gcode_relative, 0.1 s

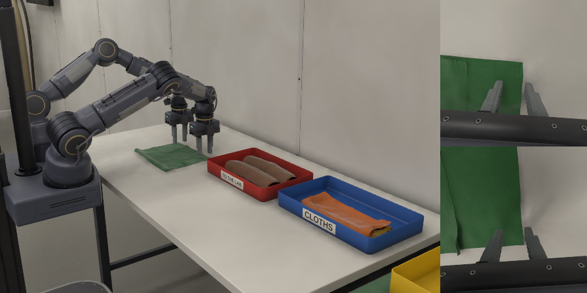R 609 -82 828, -3 0 -100, 100 1 -3, 35. L 604 107 827, -3 1 -100, 100 1 -3, 35. Base. Camera -367 -1709 1504, 51 79 -33, 84 -55 -2

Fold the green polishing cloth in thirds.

T1 G91 G1 X0.0 Y0.3 Z-3.4
T2 G91 G1 X0.1 Y-0.2 Z-3.0
